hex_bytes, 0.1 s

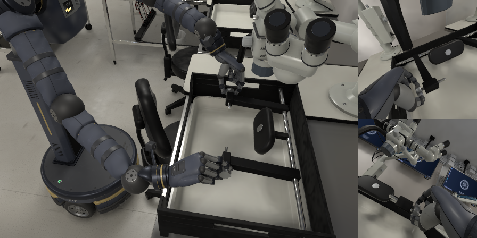R 112 576 431, 90 43 4, 43 -90 -7, 16, tips 15 25 124, 15 67 125, 6 45 62, -10 42 56, -22 42 51. L 176 573 772, -6 94 -34, -99 0 17, 16, tips 15 -26 124, 15 -68 125, 7 -45 62, -10 -43 56, -22 -41 51. Camera 698, 0 67 74, 100 0 0

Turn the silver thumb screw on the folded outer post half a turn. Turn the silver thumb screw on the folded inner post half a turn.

7FD7FE8068357FB802FBC7F37738267E688D8268008008008008008008008008007F88007F18327D6813FC57F388D8267E6773826800800800800800800800800800
